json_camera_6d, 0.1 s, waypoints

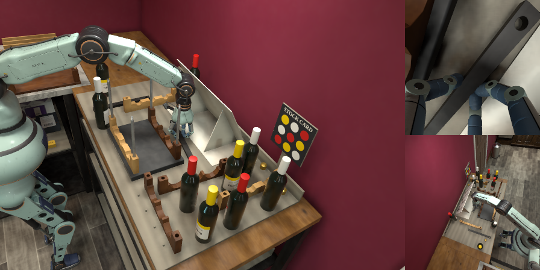R -93 0 1277, -11 75 65, 88 -23 41, 14, tips 0 -22 146, 3 10 142, -7 9 141. Base. Camera 868, 11 -75 -65
{"arm": {"position": [-0.093, 0.000, 1.277], "rotation": [-0.461, -0.617, 0.638, 0.881, -0.232, 0.412], "gripper": 0.014, "thumb": [0.000, -0.022, 0.146], "index": [0.003, 0.010, 0.142], "middle": [-0.007, 0.009, 0.141]}, "base": [0.000, 0.000, 0.000]}

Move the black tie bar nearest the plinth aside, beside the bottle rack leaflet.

{"arm": {"position": [-0.084, -0.070, 1.230], "rotation": [-0.461, -0.617, 0.638, 0.881, -0.234, 0.411], "gripper": 0.020, "thumb": [0.000, 0.009, 0.127], "index": [-0.022, -0.013, 0.115], "middle": [0.016, -0.009, 0.119]}, "base": [0.000, 0.000, -0.001]}
